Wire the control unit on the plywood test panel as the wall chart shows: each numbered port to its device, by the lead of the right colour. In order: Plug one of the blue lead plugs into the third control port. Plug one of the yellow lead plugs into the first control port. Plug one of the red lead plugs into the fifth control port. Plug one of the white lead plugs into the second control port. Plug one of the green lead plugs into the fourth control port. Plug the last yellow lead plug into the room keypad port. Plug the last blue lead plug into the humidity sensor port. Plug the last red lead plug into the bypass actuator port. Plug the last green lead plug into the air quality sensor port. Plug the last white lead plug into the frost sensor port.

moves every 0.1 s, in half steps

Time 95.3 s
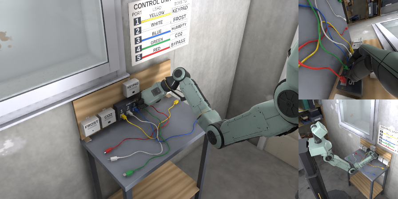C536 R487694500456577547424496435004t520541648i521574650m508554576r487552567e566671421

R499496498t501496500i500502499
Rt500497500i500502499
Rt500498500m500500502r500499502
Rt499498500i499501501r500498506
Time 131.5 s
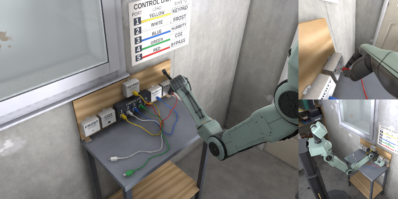C536 R527695534460579547578503563001t519541648i522569650m508554576r486552567e567676412

R497500503t502509498i502490497
Rt502511497i502488496
Rt502512496i502487495
Rt503517494i503482493r500500501
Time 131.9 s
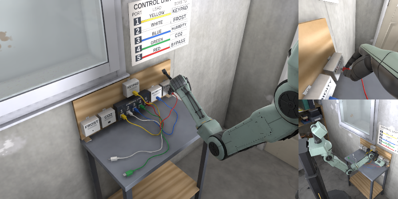C536 R527695534459579547578503563000t519542648i522568650m508554576r486552567e567676412

R494502502t504529488i505471486m500499501
R491502503t505534485i506466483
R487502506501498502500i506466482
R484502508i506465482m500501499
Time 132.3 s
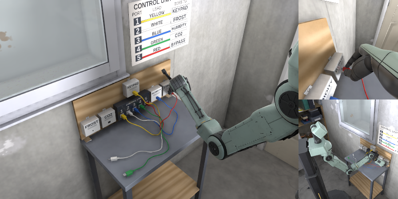C536 R526695534459578547577503563000t518544647i522568650m508553577r486552568e566676412

R482502508r500500499
R480502509t507532486
R478504510
R479506512
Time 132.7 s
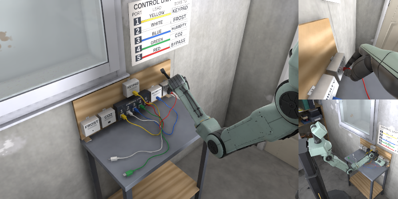C536 R525695535459578547578503563000t518544647i522569650m508554576r486552567e565675414

hold
Rt507532485
hold
hold
R490504501
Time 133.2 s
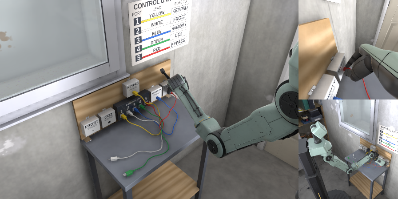C536 R524695535459578547578503563000t517545647i522569650m508554576r486552567e565675414

R497504497
R499504496500498500500
R500502494t504524491i505472488
R499502496t501509497i501490497
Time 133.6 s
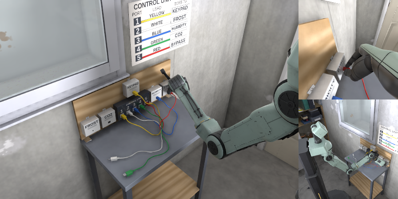C536 R525695535459578547577502563000t518544647i522569650m508554576r486552567e566676413

Rt499500500i500501500
Rt499500500
R500500500t499500499
R500498500t500499499i500499499
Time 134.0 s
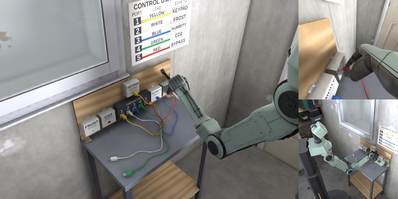C536 R525695535459578547577503564002t517542647i522572651m508554576r486552567e566676413

R500494500t500497499i500501499
Rt500494500i499505499m500498503r500499504
Rt501495502i499505500m500499504r500499506
Rt502497502m500499509r500499506
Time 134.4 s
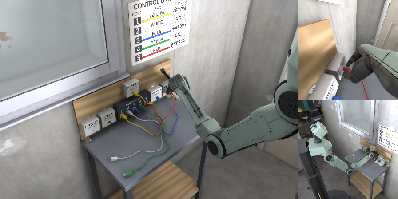C536 R525694534459578546577503564009t518537648i521577650m508553579r486550572e566675413

Ri500501500m500501506r500499506
R501496497t501498500i500501500m500500504r500499506
R507476489m500500503r500498505
R512454479r500499503
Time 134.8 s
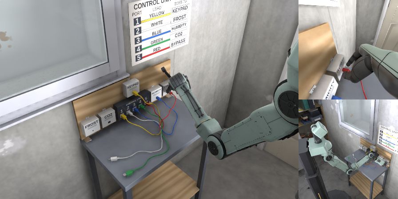C536 R525692533459578547577503564011t519535648i521578650m508553585r487549578e566676413

R506438456m499500503
R491432431500498500500m499500503
R480434412500490500500
R473442404497482499500m500500502
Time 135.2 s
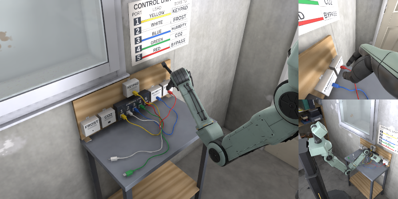C536 R523676517457578545574502567012t519535648i521578650m508553589r487549579e566679407

R468448401497474499500
R465452400498468501500
R463458399498464501500
R460462397498460501500
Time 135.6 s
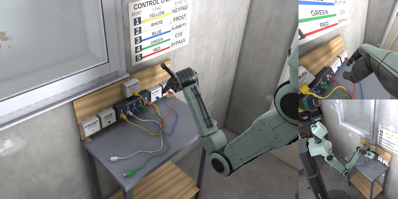C536 R515665494447578533556503583012t519534648i521578650m508553590r487549579e567682399

R459468396498456501500
R459476394497452499500
R459484394497450499500
R459494394498450501500
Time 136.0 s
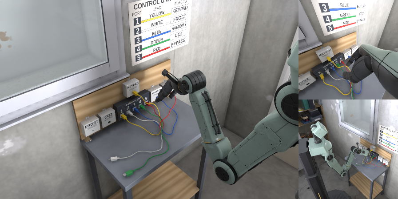C536 R505661470440579513524503597012t519534648i521578650m508553590r487549579e569685392

R459508394498452501500
R458518392498452501500
R459530394498452501500
R460540397498454501500
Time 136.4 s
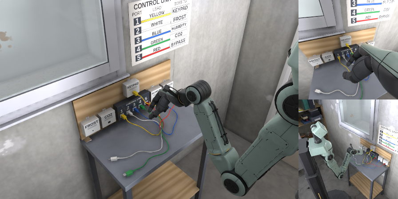C536 R496666445440579491489503599012t519534648i521578650m508553590r487549579e575688383

R461548401498460501500
R460554404498464501500
R463560405498468501500
R465564411499474503500
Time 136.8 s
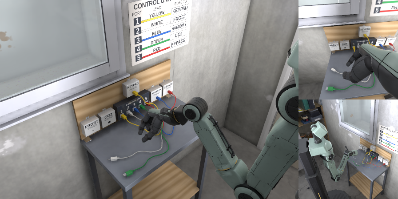C536 R488676426444579477467503594012t519534648i521578650m508553590r487549579e583691372

R472564425499482503500
R479564440
R486560458498496501500
R491556475
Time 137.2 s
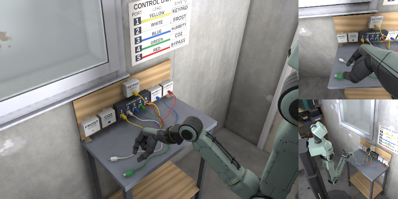C536 R483691412445579472458503591012t519534648i521578650m508553590r487549579e593691364

R497544491
R499532498
R500516500
R500506500
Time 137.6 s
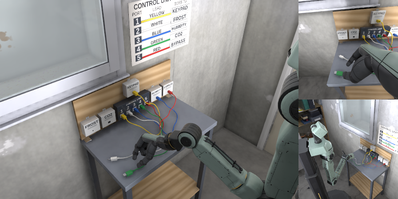C536 R483697411445579472458503591012t519534648i521578650m508553590r487549579e597691362

hold
hold
hold
R483512487
R467526478500502500500
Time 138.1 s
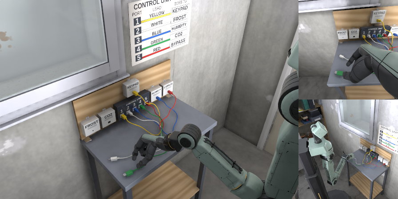C536 R482697411445579472459503591012t519534648i521578650m508553590r487549579e597691362

R467534478
R475538483
R488534491
R497524499
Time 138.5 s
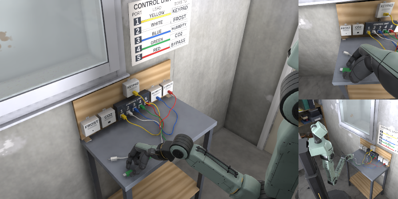C536 R476706407445579472459504591012t519534648i521578650m508553590r487549579e597691363

R500512500
hold
hold
Ri499499500
Rt500504500i500496500
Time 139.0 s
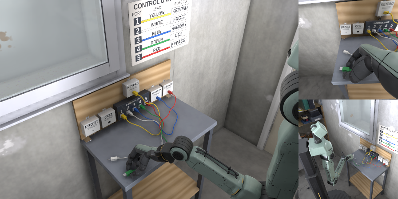C536 R476707407445579473459503591012t519534648i521578650m508553590r487549579e597691362

R500502500500500500500
Ri500495500
Rt500503500i500495500
Rt500503500i500495500
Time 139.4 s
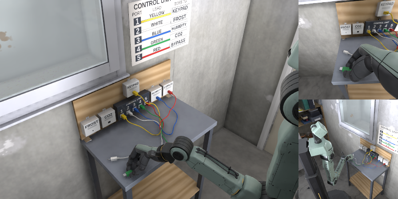C536 R476707407445579473459503591005t519538648i521573650m508553590r487549579e598691362

Rt500503500i501495500
Rt500502500i500496499
Rt501508498i502491497m500500497r500500498
Rt501514495i502485494m500499496r500500496
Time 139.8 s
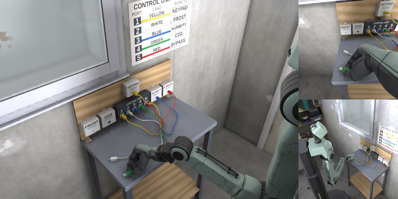C536 R476707407445579473459503591003t520540649i522570650m508553588r487549578e598691362

Rt501515495i502485494m500500496
R500502500t501517495i503485495m500500496r500500497
Rt500511497i501490497m500500496r500500497
Rt501513496i502488496m500500496r500500497
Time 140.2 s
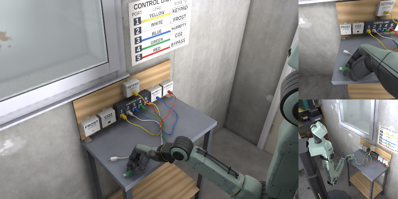C536 R476708407445579472459503591002t520540648i522570650m508553584r487549574e598691362

Rt501514496i502486495m500500496r500501497
R501498502t501516495i503484494m500500496r500501497
R500476500m500500496r500501497
R498448501500504500500t501513496i502487496m500500497r500501497
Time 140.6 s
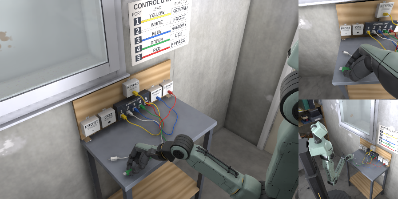C536 R476704407445579473460503591002t520540648i522570650m508553578r486550570e597691363

R498426505500520500500t501508498i501492498m500501497r500501497
R494418513500536500500i501493498r500501498
R488430525500546500500t500509498i501490497r500501499
R482448538500550500500t501511497i502489496
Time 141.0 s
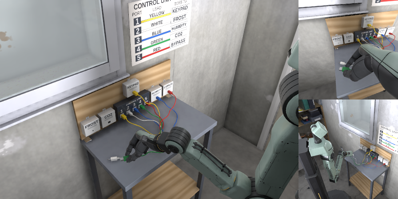C536 R475690411439578487482503598003t520540648i522570650m508554576r486551568e588691366

R479468548501552497500t501513496i502487495
R477482550501554497500t501515495i502486495
R477490550500554500500t502516495i502484495
R477496548500554500500
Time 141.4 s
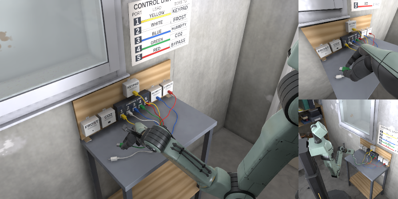C536 R469685424440579514528504596002t519541648i521570650m508554576r486551567e571689370

R477498550502554499500
R475496551502554499500i503484494
R475496555499554498500
R472496559499552498500
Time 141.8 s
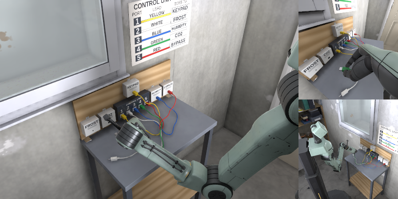C536 R465684437451579537564503577002t520540648i522570650m508554576r486551567e552683373

R472496565502548499500
R471498567500544500500
R468506573500532500500
R469516574500514500500
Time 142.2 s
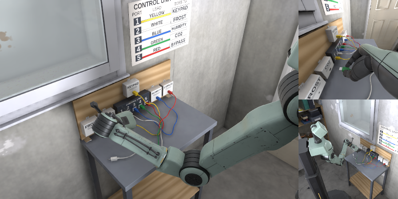C536 R459684451463578550582503557002t520540648i522570650m508554576r486551567e534672381

R473528562500504500500
R479538543
R485540524
R489532512
